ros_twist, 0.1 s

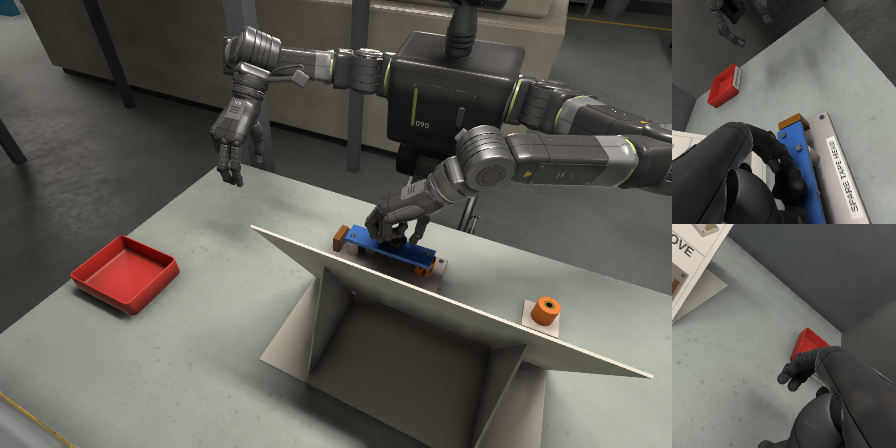R 519 -287 993, 0 0 -100, 100 1 0, 62, tips 15 8 124, 24 85 126, 6 85 125, -10 40 66, -21 39 60. L 508 34 938, -1 0 -100, -24 97 0, 44, tips 15 -17 125, 24 -76 125, 6 -76 125, -10 -40 66, -22 -39 59. Base. Camera 1004 149 1426, -66 -32 -68, -44 90 1

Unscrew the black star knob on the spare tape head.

right_twist: {linear: {x: 0.000, y: 0.000, z: 0.000}, angular: {x: 0.00, y: 0.00, z: 0.00}}
right_gripper: {position: 0.062}
right_thumb: {thumb_x: 0.000, thumb_y: 0.000, thumb_z: 0.000}
right_index: {index_x: 0.000, index_y: 0.000, index_z: 0.000}
right_middle: {middle_x: 0.000, middle_y: 0.000, middle_z: 0.000}
right_ring: {ring_x: 0.000, ring_y: 0.000, ring_z: 0.000}
right_little: {little_x: 0.000, little_y: 0.000, little_z: 0.000}
left_twist: {linear: {x: 0.000, y: 0.003, z: -0.002}, angular: {x: 0.01, y: 0.02, z: -1.94}}
left_gripper: {position: 0.044}
left_thumb: {thumb_x: 0.000, thumb_y: 0.000, thumb_z: 0.000}
left_index: {index_x: 0.000, index_y: 0.000, index_z: 0.000}
left_middle: {middle_x: 0.000, middle_y: 0.000, middle_z: 0.000}
left_ring: {ring_x: 0.000, ring_y: 0.000, ring_z: 0.000}
left_little: {little_x: 0.000, little_y: 0.000, little_z: 0.000}
cmd_vel: {linear: {x: 0.000, y: 0.000}, angular: {z: 0.00}}
